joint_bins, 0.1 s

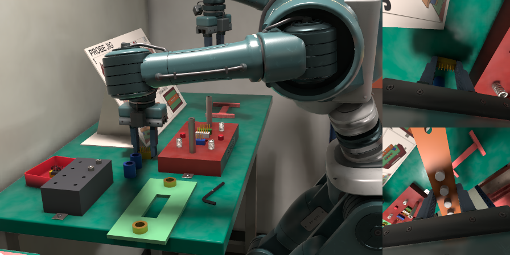R joints 89 79 -69 125 102 -106 -104, 333 -329 199, 0 0 -100, -47 -88 0, 40. L joints 85 17 -99 92 -95 80 -13, 442 19 21, 0 0 -100, -100 -1 0, 35. Torso joints 338. Base. Camera 38 1051 456, 25 -91 -32, -97 -25 -3

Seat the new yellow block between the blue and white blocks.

128 128 128 128 128 128 128 69 132 129 130 131 131 132 129 0 128 128 128 128
